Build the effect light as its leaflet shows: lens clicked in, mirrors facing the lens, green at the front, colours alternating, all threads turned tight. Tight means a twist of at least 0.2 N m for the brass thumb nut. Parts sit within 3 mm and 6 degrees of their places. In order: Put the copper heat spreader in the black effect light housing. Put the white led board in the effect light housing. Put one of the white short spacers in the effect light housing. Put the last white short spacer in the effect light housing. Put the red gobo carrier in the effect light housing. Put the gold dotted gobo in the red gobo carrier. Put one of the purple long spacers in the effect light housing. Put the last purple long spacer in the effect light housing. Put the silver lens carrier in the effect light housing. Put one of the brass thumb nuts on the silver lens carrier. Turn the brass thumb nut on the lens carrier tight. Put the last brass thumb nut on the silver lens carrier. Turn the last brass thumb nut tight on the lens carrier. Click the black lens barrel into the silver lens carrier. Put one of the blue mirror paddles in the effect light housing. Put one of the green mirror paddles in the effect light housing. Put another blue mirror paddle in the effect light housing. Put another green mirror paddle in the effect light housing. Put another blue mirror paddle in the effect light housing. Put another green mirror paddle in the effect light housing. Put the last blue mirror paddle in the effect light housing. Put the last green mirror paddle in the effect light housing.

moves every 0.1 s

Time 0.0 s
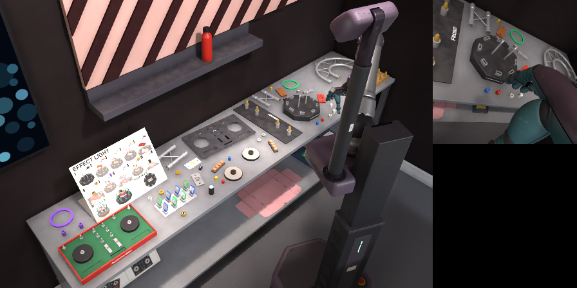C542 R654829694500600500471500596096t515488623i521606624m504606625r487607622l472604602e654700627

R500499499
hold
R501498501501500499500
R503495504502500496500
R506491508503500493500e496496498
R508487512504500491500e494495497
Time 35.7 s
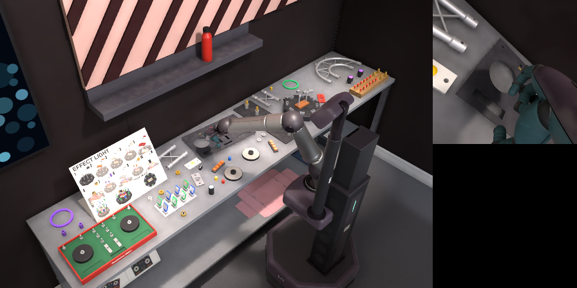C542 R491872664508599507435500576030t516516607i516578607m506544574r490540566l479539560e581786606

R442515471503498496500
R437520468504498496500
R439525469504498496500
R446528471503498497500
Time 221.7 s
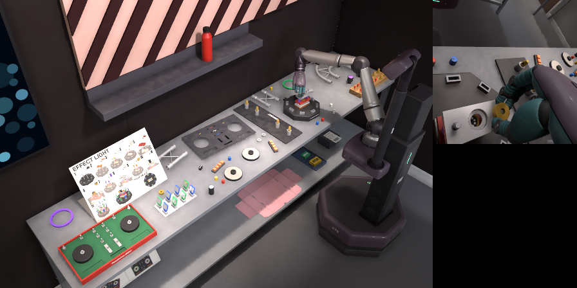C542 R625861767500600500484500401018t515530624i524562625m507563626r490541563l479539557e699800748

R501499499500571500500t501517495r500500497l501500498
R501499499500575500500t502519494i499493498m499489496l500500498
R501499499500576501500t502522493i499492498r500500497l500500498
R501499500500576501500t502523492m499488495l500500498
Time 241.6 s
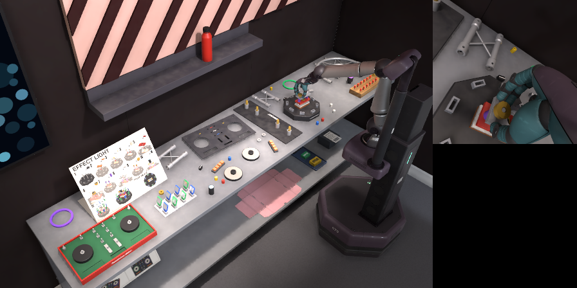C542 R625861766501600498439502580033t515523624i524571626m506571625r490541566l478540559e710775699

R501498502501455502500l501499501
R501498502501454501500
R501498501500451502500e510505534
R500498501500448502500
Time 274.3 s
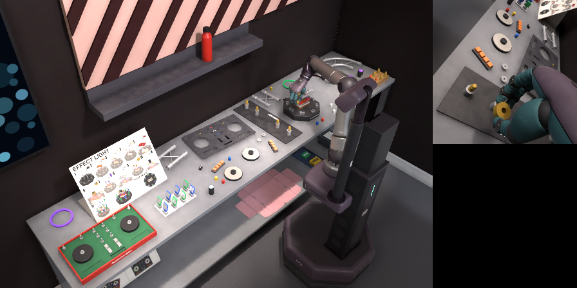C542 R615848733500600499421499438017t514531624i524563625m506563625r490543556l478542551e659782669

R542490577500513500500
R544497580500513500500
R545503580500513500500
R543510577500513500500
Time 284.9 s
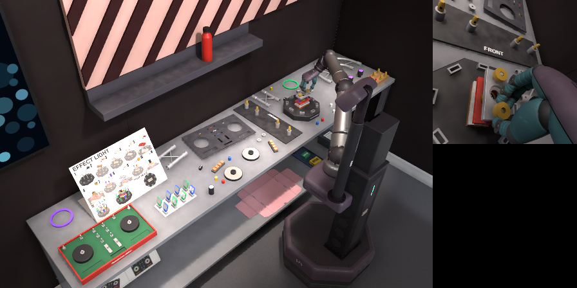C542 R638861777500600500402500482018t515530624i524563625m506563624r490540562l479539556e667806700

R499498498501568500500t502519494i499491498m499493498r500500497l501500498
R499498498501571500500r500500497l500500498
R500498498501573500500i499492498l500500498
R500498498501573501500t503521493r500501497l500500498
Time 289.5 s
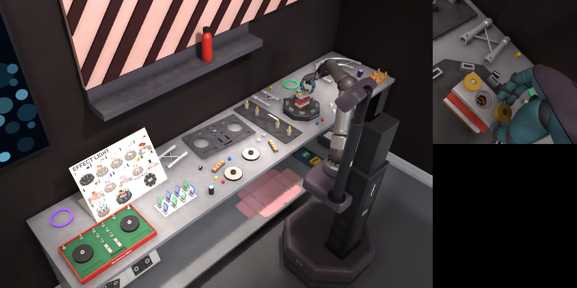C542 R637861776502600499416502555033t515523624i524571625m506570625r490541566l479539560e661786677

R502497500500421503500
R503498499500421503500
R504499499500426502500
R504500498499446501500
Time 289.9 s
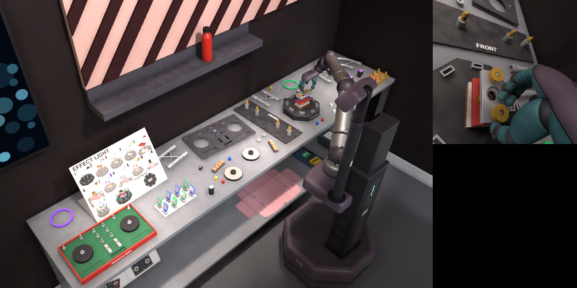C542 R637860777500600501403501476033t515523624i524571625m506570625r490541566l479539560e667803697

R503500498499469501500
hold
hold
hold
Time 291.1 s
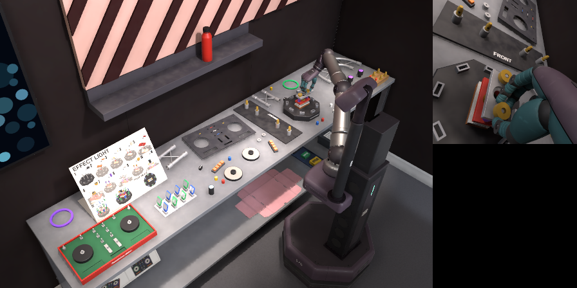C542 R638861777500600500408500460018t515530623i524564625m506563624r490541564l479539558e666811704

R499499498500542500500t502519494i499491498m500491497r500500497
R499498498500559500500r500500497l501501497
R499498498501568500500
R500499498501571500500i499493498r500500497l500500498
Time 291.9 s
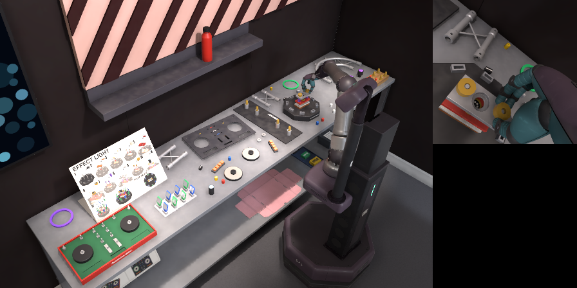C542 R637861776501600498442502582018t514530624i524562625m507563624r490541558l479540553e658784674

R500499498502564500500
R500499499502560500500
R500499499502558500500t504519494r500501499l500501499
R500499499502558500500
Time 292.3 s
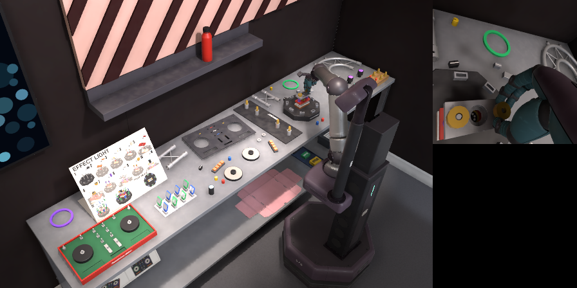C542 R637861776500600498503502600017t514531624i524563625m507564625r490542556l478541551e644781666

R500499499502562499500
R501499500501567499500e429526508
R501498500501571498500
R501498500501572498500
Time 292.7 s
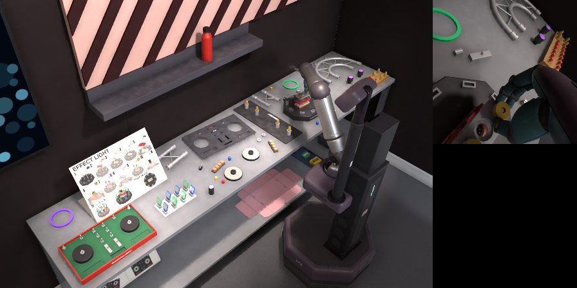C542 R637861776498600499567502574017t515531624i524563625m507563624r490542556l478541551e624787667

R501498500501573498500
R501498499501573498500
R501498499500573499500
R501498499500569499500
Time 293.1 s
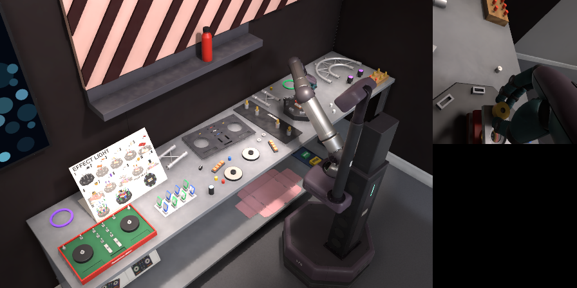C542 R637861776499600501600501505018t515530624i524563625m507563625r490542556l478541551e611803680

R501499499499550499500
R501499498499529499500
hold
Rt503519494i498491497m499492497r500501500
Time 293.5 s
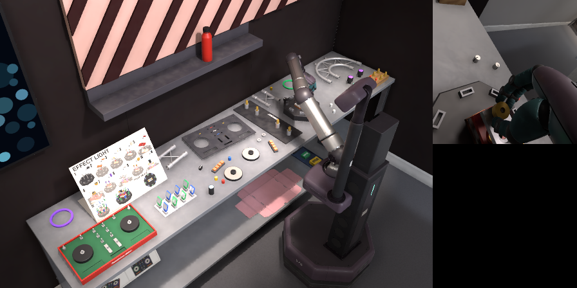C542 R637861776500600500596500472017t516531624i524563625m507562625r490542556l478541551e613814693

hold
hold
R501498499500501500500t501514496i499493498m500495498
Rt500505499i500498500m500498500
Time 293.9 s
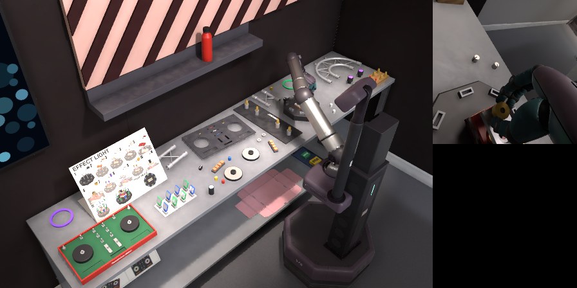C542 R637861776500600500596500471018t516530624i524563625m506562625r490543556l478541551e613814693

Rt500499500i500501500m500501500
R501499499500496500500t500497500i500503500m500503500
R501499499500476500500t500496500i500505500m500505500
R501499499500453501500t499495500i500506500m500507500r500498503l500499503
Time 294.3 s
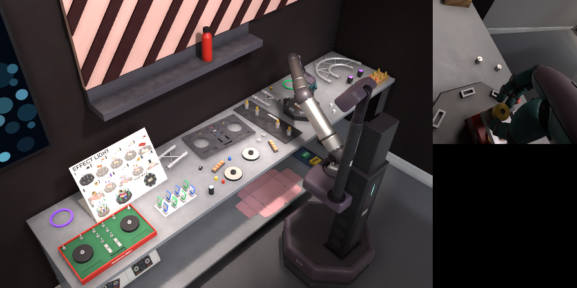C542 R637861777500600500598500482026t516526624i524568625m506566625r490543556l478541551e613813692

R500499499500435500500t499495500i500504500r500499503
R500499498500425500500t499497500m500503500r500498507l501498506
R500500498501421499500t499499500r500500504l500499503
R499501498501420500500r500500502
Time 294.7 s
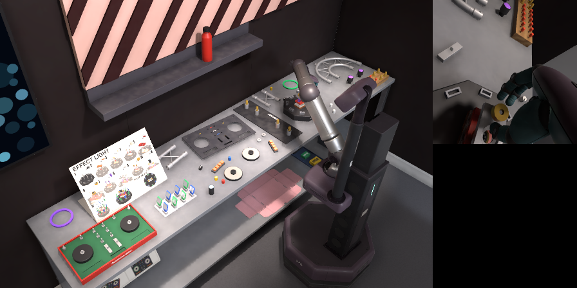C542 R638860776499600499583502556033t515522624i524570625m506570625r490541562l478539556e615796673

R498501498501424500500r500500502l500500502
R498500498502429500500
R499498499502434500500
R500497499503438500500r500500502l501500502
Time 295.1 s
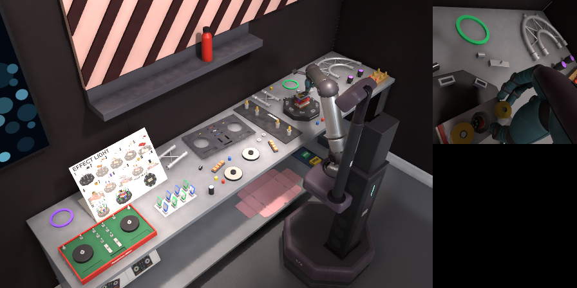C542 R637862776500600497521503598034t515522624i524572625m506570625r490541564l478539558e633783665

R501496500503440500500
R501496499503441501500
R501496500502440501500r500499501
R500496500502438502500
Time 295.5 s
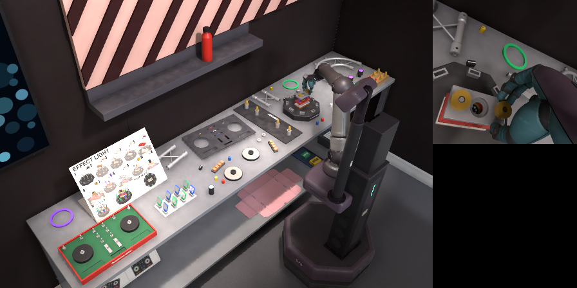C542 R637861776502600498459502591033t515522624i524571625m506571625r490540566l479539559e651781668

R500497501501432502500
R500497500501427502500
R501497500501423503500
R502497500500421503500
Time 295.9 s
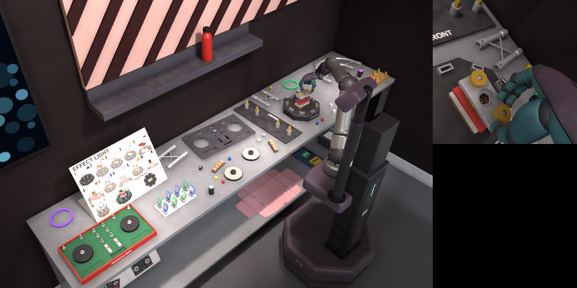C542 R637861776502600500407502536033t515522624i524571625m506571625r490540566l479539559e664789681

R503498500500421502500
R503499499500426502500
R503500498499446501500
R503500498499469501500
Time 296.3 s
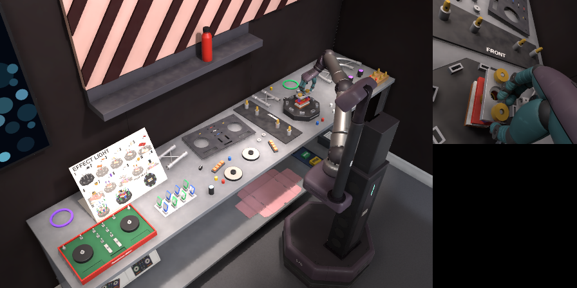C542 R637861777500600501406500465033t515522624i524571625m506571625r490540566l479539559e667807700

hold
hold
hold
hold
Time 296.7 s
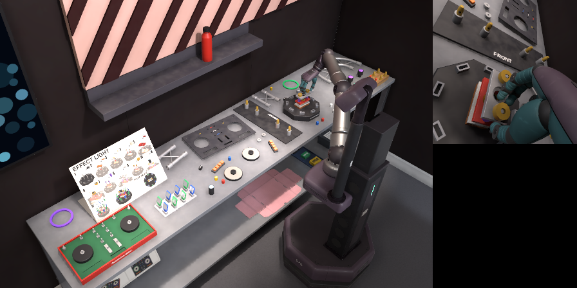C542 R638861776500600500409500458033t515522624i524571625m506571625r490540566l479539559e666811704

Rt500506500i500495500m500495500
Rt500512500i500489500m500489500
Rt500512500i500489500m500489500
Rt500505498i499498499m500498499r500500499
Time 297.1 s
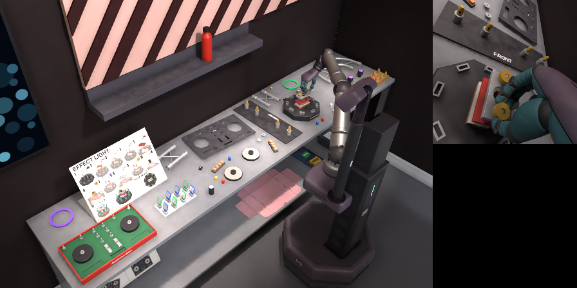C542 R638861776500600500409500458019t515529625i524563626m506563626r490540566l479539559e666811704

Rt501512496i499498498m500498497r500500497l500500498
R500500499500504500500t502520493i498494497m500494496
R499499498500521500500i499492498m500493497r500500497l501500497
R499498498500542500500t503520493i499491497m500491497r500500497
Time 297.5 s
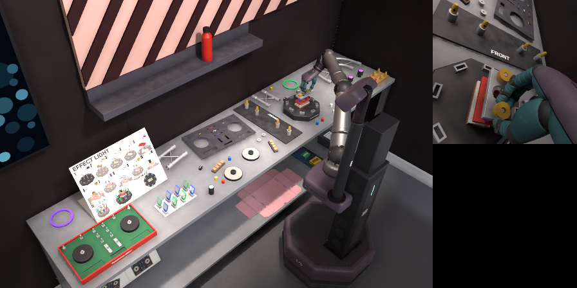C542 R638861777500600500405500468018t514531624i524563625m506563624r490540563l479539557e666810703

R499498498500559500500r500500497l501500498
R499498498500567500500m499492497r500500497l500500498
R499498498501571500500i498492498r500500497l500500498
R500498498501572500500l500500498
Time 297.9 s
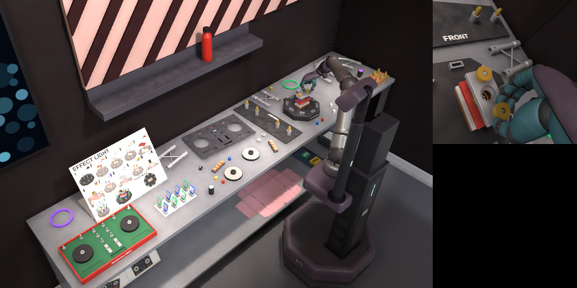C542 R638861776501600499407501537017t514530624i523563625m506562624r491540559l479539554e667793686

R500498498502573500500r500501497l500501498
R500498498502572501500
R500498498502568501500
R500499499502564501500r499501499l500501499
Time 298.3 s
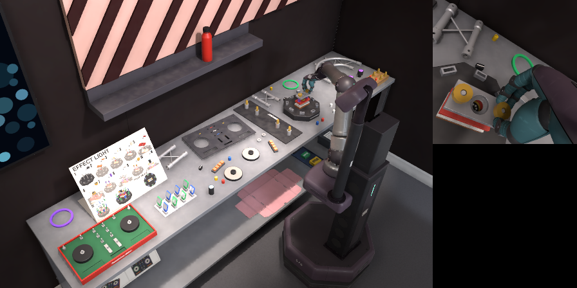C542 R637861776500600498458502591017t514531624i523563625m506563624r491541557l479540552e656783671

R500499499502560500500
R500499499501558500500e442501485
R500498499501558499500i499491497r500502499l500501499
R500498500501562499500
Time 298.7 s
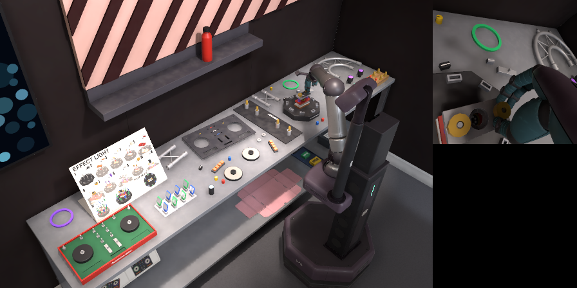C542 R637861776499600498519502598017t514531623i523564625m506563624r490542556l478542551e640782665

R500498500501567498500
R501498500501570498500
R501497500501572498500
R501497499501573498500
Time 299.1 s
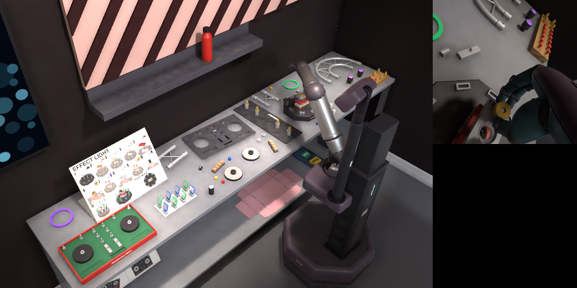C542 R637861776498600499580502560017t515531624i524563625m506563624r490543556l478542551e620790669

R501498499501573498500
R501498499500573498500
R501498499500569499500
R501498499499551499500
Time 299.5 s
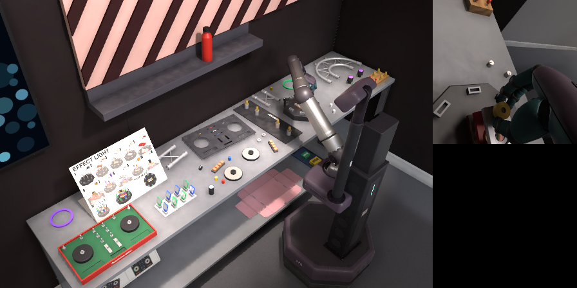C542 R637861777499600501599501488017t515531624i524563625m506563624r490543556l478542551e611807685

hold
hold
R502498498
hold
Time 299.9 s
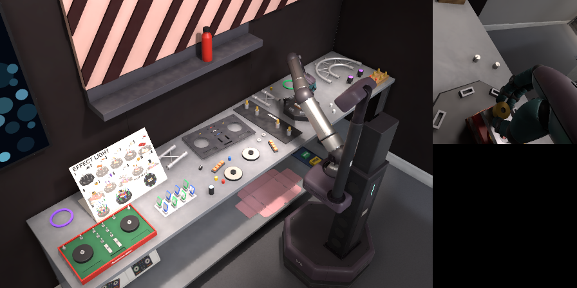C542 R637861776500600500596500471017t515531624i524563625m506563624r490543556l478542551e614814693

hold
R501498498500501500500t501515496i499493498m500495498
Rt500505499i500498500m500498500
Rt500499500i500501500m500501500
R501498499500496500500t500497500i500503500m500503500
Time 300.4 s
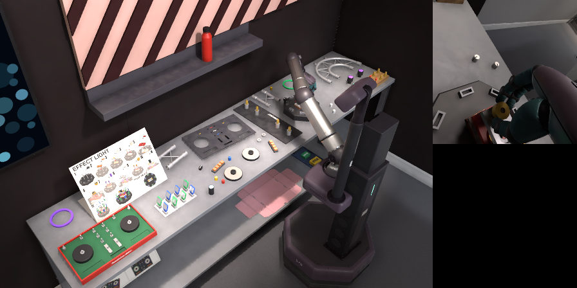C542 R637861776500600500596500471019t515529624i524564625m506563625r490543556l478542551e614814693

R501499499500476500500t500496500i500505500m500505500
R501499500500453500500t500495500i500506500m500506500r500498504l501498502
R500499499500434500500t500495500i500504500m500505501r500499504l500499503
R500499498500425500500t500497500r500498507l501498506
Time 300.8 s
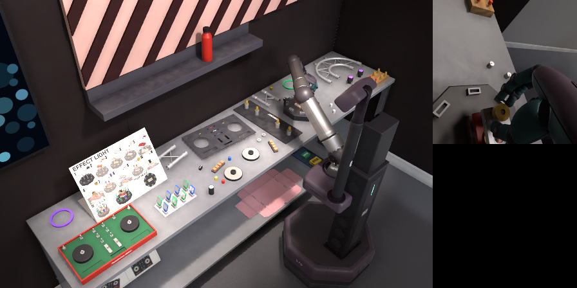C542 R638861777499600500600501507031t515524624i524570625m506569625r490541559l478541553e611805683

R500500498501421499500t500499500l500499503
R499501498501421499500r500500504l501498503
R499500498502424499500r500500502l500499503
R499500498502429500500r500500502
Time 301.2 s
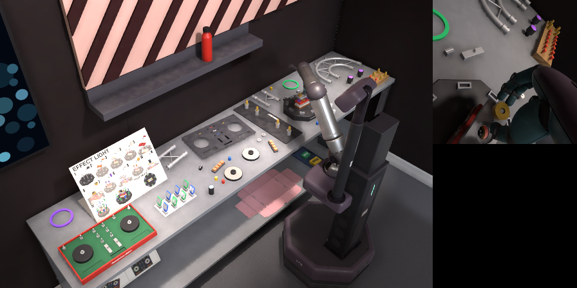C542 R638861776499600498561502579033t515523624i524570625m506570625r490541564l479539557e623788667

R499498499502434500500
R500497499502438500500r500500501
R501496499502440500500
R501496499502441501500
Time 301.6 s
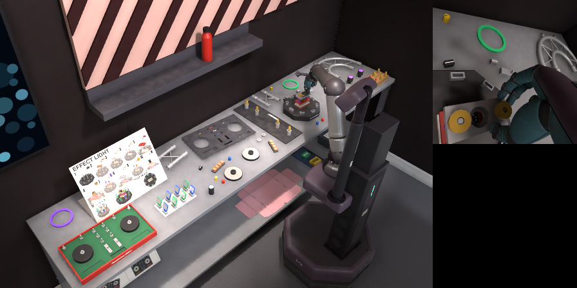C542 R637862776501600498497502600033t515523624i524572625m506570625r490541566l478539559e643781666

R501496500502440501500
R501496501502438502500
R499497500502432502500
R497497499501426503500
